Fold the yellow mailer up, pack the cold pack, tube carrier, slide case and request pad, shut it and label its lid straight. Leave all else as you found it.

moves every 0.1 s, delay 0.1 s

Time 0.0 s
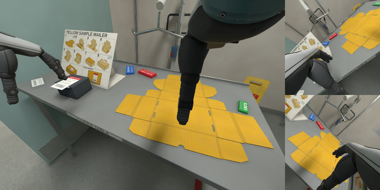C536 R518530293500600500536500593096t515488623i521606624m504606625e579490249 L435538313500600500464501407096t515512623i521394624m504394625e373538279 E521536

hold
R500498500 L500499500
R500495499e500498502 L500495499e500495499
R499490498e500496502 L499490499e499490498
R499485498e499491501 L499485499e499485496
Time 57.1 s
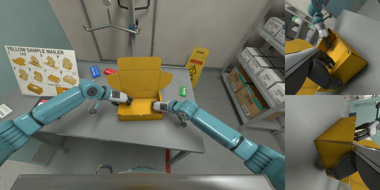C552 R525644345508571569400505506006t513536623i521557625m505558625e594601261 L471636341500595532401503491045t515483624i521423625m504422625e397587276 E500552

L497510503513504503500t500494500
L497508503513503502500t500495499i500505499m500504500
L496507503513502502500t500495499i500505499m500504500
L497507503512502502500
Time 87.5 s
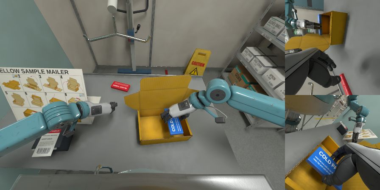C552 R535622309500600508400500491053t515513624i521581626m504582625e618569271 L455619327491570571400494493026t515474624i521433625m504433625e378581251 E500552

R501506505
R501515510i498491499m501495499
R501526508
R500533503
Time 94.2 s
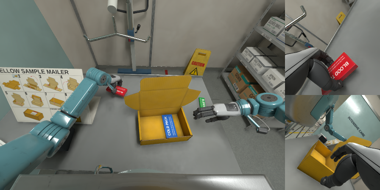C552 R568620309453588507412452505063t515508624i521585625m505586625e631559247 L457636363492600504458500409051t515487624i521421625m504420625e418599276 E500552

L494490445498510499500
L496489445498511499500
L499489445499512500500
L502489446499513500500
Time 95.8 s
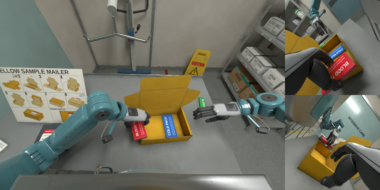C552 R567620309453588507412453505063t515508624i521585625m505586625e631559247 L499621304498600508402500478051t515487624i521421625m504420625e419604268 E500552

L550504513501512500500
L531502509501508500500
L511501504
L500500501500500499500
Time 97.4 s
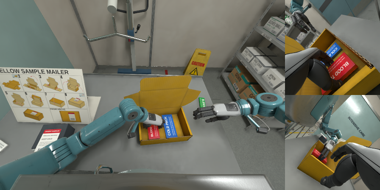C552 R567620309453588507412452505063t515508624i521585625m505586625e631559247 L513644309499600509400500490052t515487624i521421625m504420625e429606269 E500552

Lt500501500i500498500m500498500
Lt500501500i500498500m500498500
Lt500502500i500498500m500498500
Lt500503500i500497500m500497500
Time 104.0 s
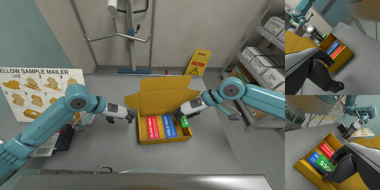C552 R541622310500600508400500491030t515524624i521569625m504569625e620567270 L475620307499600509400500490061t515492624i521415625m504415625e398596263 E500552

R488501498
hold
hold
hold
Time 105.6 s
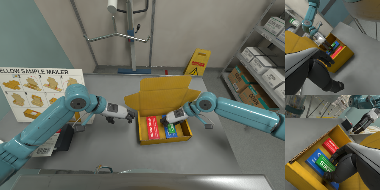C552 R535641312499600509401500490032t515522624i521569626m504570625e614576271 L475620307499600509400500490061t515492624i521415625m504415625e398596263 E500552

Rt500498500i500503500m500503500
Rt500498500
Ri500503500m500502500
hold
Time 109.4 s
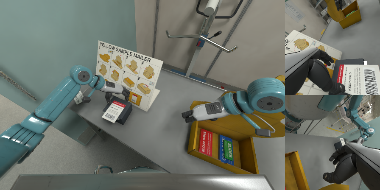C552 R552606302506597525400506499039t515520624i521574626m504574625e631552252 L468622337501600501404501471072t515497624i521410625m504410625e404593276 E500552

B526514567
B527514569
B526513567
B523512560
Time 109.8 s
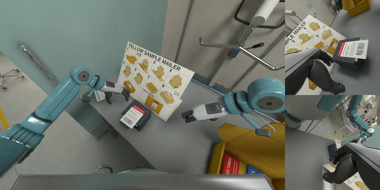C552 R552606302506597524400506499039t515520624i521574626m504574625e632552252 L468622337501600500404501471072t515497624i521410625m504410625e404593275 E500552

B519510549
B514507535
B508504520
hold
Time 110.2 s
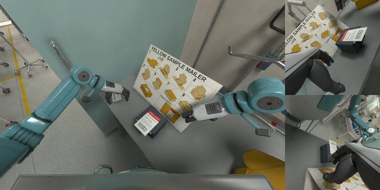C552 R552606302506597524400506499039t515520624i521574626m504574625e632552252 L468622336501600500404501471072t515497624i521410625m504410625e405593275 E500552

hold
hold
hold
hold
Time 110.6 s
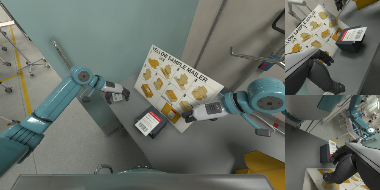C552 R552606302506597525400506499039t515520624i521574626m504574625e631552252 L468622337501600500404501471072t515497624i521410625m504410625e404593276 E500552

hold
hold
L493507519
L486515539
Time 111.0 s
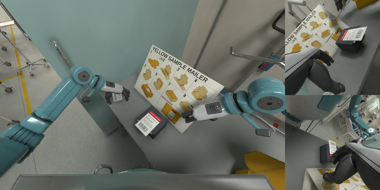C552 R552606302506597525400506499039t515520624i521574626m504574625e631552253 L467623339501600500404501471072t515497624i521410625m504410625e405592277 E500552

L483518548500499500500
L483518548
L483518547501499500500
L484516545
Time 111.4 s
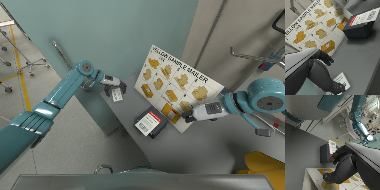C552 R552606302506597525400506499039t515520624i521574626m504574625e631552252 L459631359502600500405501470072t515497624i521410625m504410625e413586288 E500552

L490511529501499500500
L496504512
hold
hold
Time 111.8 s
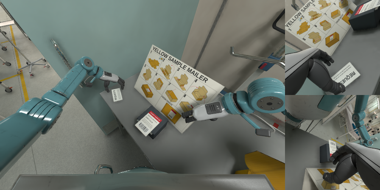C552 R552606302506597525400506499039t515520624i521574626m504574625e631552252 L457634367502600500405502470072t515497624i521410625m504410625e419582293 E500552

hold
L501513500t501499500
L501524500500501500500t501495500i500503500m500502500
L501527500t500497500i500502500
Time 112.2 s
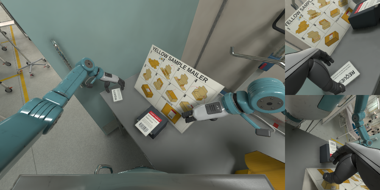C552 R552606302506597525400506499039t515520624i521574626m504574625e632552252 L457639367502600500405502470070t515495624i521410625m504410625e420583293 E500552

L500523501t500497500i500502500
L500517500t500493500i500505500m500503500
L500512500t500499500i500501500m500502500
Lt500501500
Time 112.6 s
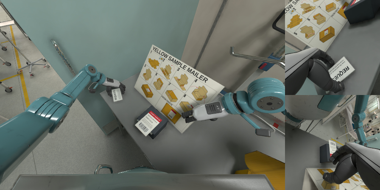C552 R552606302506597525400506499039t515520624i521574626m504574625e631552252 L457646367502600501405502470061t516490624i521415625m504413625e424582295 E500552

L500503500t499503500
Lt499503500
Lt499495500i500505500m500505500
hold
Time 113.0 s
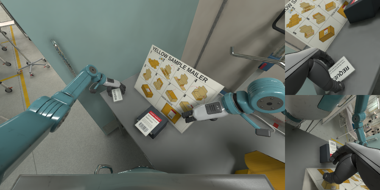C552 R552606302506597525400506499039t515520624i521574626m504574625e631552252 L457646367501600501405501470062t516491624i521414625m504414626e425582295 E500552

Li500505500m500505500
Lt499495500i500505500m500505500
Li500505500m500505500
Lt499500500i501500500m500502500
Lt499495500i500501500
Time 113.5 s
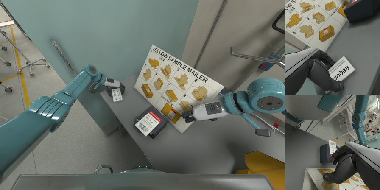C552 R552606302506597525400506499039t515520624i521574626m504574625e631552252 L457646367501600501405501470055t516490624i521420625m504420626e424582295 E500552

Lt500491499i500504499m500501499
Lt500487499i499507499m500502499
Lt500488499m500503499
Lt500488500m500504500
hold
Li500507500
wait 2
R498489492492501498500 L500491499t499489499i500505499
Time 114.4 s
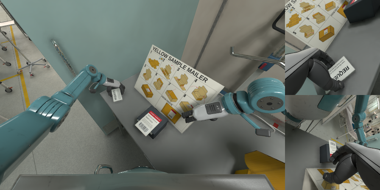C552 R552606302506597525400506499039t515520624i521574626m504574625e631552252 L457646367501600501405501470054t516489625i521421626m504421626e424582295 E500552

R496480484486501496500 L501478497t499491499i500504499m500503499
R496484487489500496500 L507472487500503499500t500492499m500502499
R499494495495500498500 L513473473500506499500t500493499i500504500
L518475463500508500500i500503500
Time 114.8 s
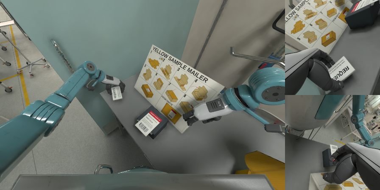C552 R551601296510599511401510498039t515520624i521574626m504574625e630552256 L460636362502600501403502474054t515489624i521420625m504420625e418586290 E500552

L520476460500509500500t501494500
L520477459499509500500
L520477459499509500500
L520477458499509499500t500494500
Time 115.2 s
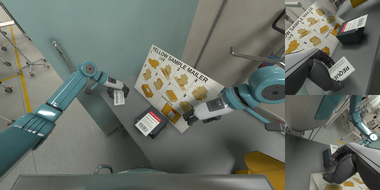C552 R551601297510599510401510499039t515520624i521574626m504574625e630552257 L468626345501600501401501487054t516489624i521420625m504420625e411591282 E500552

L519478461499509499500
L512486475499506500500
hold
hold
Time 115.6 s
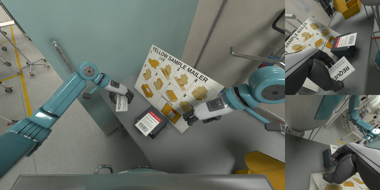C552 R551601297510599510401510499039t515520624i521574626m504574625e630552257 L473620334501600501400501495054t516489624i521420625m504420625e409592280 E500552

hold
R500500499
B498498497
B493494489
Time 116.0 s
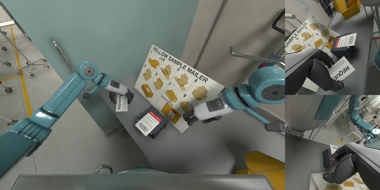C552 R551601296510599510401510499039t515520624i521574626m504574625e631552256 L473620334501600500400501495054t516489624i521420625m504420625e409592280 E500552

B486488478
B478481467
L502499498 B471474457
B465470447
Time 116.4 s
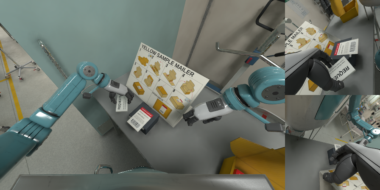C552 R551601296510599510401510499039t515520624i521574626m504574625e631552256 L473620334502600500400502495054t516489624i521420625m504420625e409592280 E500552

B459466439
R500500499 B454463432
B451460428
B449459425
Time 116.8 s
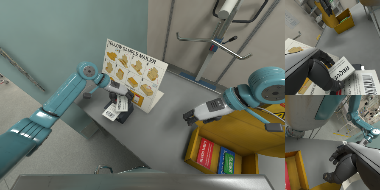C552 R551601296510599510401510499039t515520624i521574626m504574625e630552256 L473620334501600500400501495054t516489624i521420625m504420625e409592280 E500552

B448458423
Li500503500m500502500 B448459423
B450460425
B453461429
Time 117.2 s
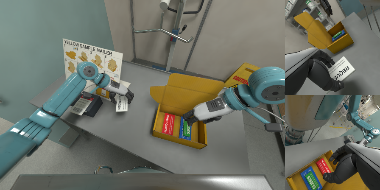C552 R551601296510599511401510499039t515520624i521574626m504574625e630552256 L473620334501600500400501495054t516489624i521420625m504420625e409592280 E500552

B457464435
B461468442
B467473451
B474478460
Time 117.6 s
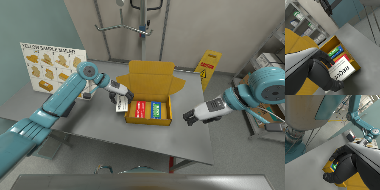C552 R551601297510599511401510499039t515520624i521574626m504574625e630552257 L473620334501600500400501495054t516489624i521420625m504419625e409592281 E500552

B481483470
B488489482
B495496493
L499500501500500499500
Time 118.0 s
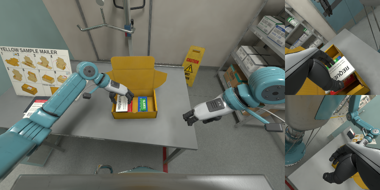C552 R551601297510599511401510499039t515520624i521574626m504574625e630552257 L473620334501600500400501495054t516489624i521420625m504419625e408592281 E500552

hold
hold
L501500499
hold
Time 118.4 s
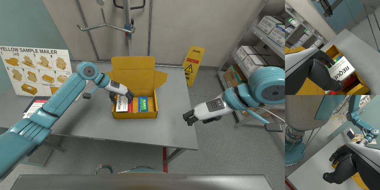C552 R551601296510599510401510499039t515520624i521574626m504574625e630552257 L473620334502600500400502495054t516489624i521420625m504419625e409592280 E500552

hold
hold
hold
L508503510
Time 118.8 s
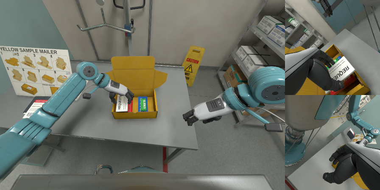C552 R551601296510599510401510499039t515520624i521574626m504574625e630552256 L473620334502600500400502495054t516489624i521420625m504419625e409592280 E500552

L514505518
L511504515
hold
hold
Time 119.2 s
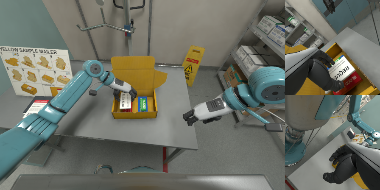C552 R551601296510599510401510499039t515520624i521574626m504574625e630552256 L477622339502600500400502495054t516489624i521420625m504419625e414591284 E500552

hold
hold
L501505504500502500500
L501512506500503500500
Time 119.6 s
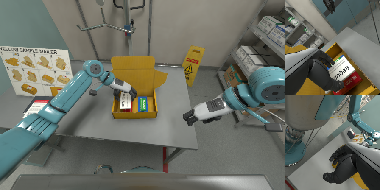C552 R551601296510599510401510499039t515520624i521574626m504574625e630552256 L477623339502600500400502496054t516489624i521420625m504419625e414591284 E500552

L500521505
L500528502
L500530500
L500528500
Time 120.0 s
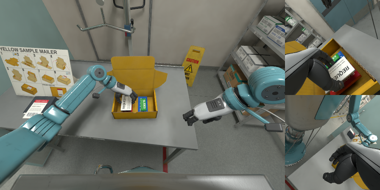C552 R551601296510599510401510499039t515520624i521574626m504574625e630552256 L477633341502600500400502498054t516489624i521420625m504419625e417593283 E500552

L500522500
L500515500t500496500i500503500m500502500
L500507500t500499500i500501500m500501500
Lt500501500i500499500m500499500
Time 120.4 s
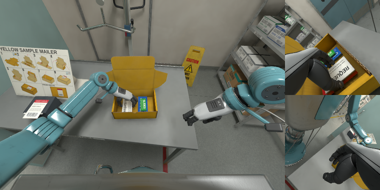C552 R551601296510599510401510499039t515520624i521574626m504574625e630552256 L477640341502600500400502498055t516490625i521420625m504419626e418594282 E500552

Lt500501500i500498500m500498500
Lt500502500i500498500m500498500
Lt500503500i500497500m500497500
Lt500502500i500496500m500496500
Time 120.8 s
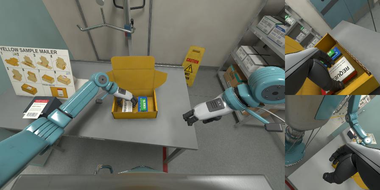C552 R551601296510599510401510499039t515520624i521574626m504574625e630552256 L477640341502600500400502498059t516492625i521417625m504417626e418594282 E500552

hold
hold
hold
R497501518507494503500t500497500i500502500m500502500 L500481499
R494502535513487507500t500496500i500503500m500503500 L500462499t499497500i500503500m500503500
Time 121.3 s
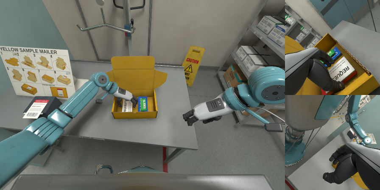C552 R551601297510599512401510498039t515520624i521574626m504574625e630553257 L477640341502600500400502498063t516493625i521414625m504414626e417594282 E500552

R493503543516484508500m500503500 L497455500502502500500t499495500i500505500m500505500
R493503544516485508500 L492459501505504499500m500505500
R493503544516485508500 L480468503511508496500t500496500i500505500m500505500
R493503543517485508500 L468478506517513495500t500496500i500504500m500504500
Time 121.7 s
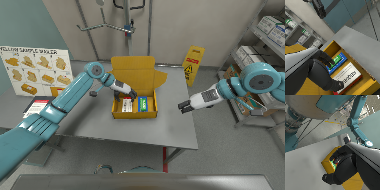C552 R547602316493594533403501477045t515516624i522577626m504577625e626558263 L475622341503600506400503502054t515488625i521419625m504419626e411590283 E500552

R493503543517484508500 L462484507521516494500t500496500
R494503544517484508500 L462484508522516493500t500498500i500502500
R494504544517485508500 L462484509522516493500t500496500i500503500m500502500
R494504544517485507500 L461484509522516494500t500499500i500501500m500501500
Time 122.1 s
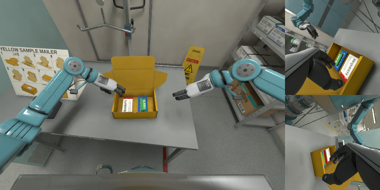C552 R544603335473582550411498455046t515516624i522577626m504577625e620566270 L460614345516593533404508526047t515485625i521423626m504422626e399588276 E500552

R493504545516485507500 L461485509522516494500
R494504542515486507500e474513525 L461486510522517494500i500499500
R496503526510491505500 L461486510523517494500
R499501510 L464486509522515494500
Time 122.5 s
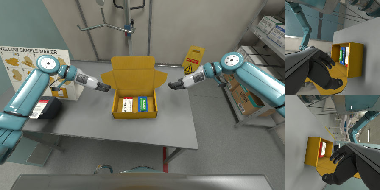C552 R541604353453566559422500438046t515516624i522577626m504577625e611571279 L444607350535576555414504550045t515484625i521423626m504423626e392586272 E500552

R500500501502500500500 L478491505514509496500
L492497502
R501500500
hold
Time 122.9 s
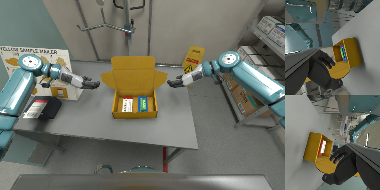C552 R540604354452564560423501437046t515516624i522577626m504577625e610572279 L436603352545564562420499560046t515484625i521423626m504423626e391585271 E500552

hold
R489500509 L510500510500501500500
R478500517t500503500i500497500m500497500 L521501519t500497500i500503500m500503500
R472500519499500500500t500505500m500498500 L527501522499501500500t500495499m500502499
